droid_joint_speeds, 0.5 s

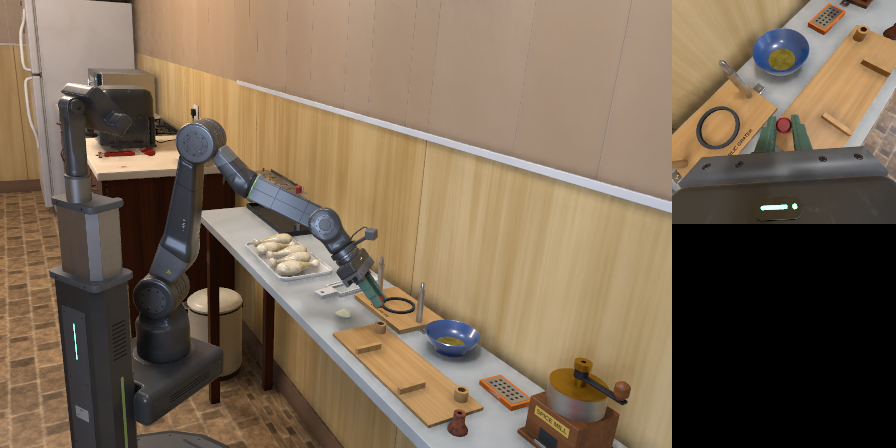R joints 68 22 89 -16 29 23, 195 -577 91, 12 -64 -76, -98 -18 -1, 21. Torso joints 287. Base. Camera -978 -1078 691, 84 45 -31, 49 -87 6

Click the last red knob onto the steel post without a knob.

[0.00, 0.01, -0.01, 0.00, 0.00, -0.01, 1.00, 0.000, 0.115, 0.245, 0.005]
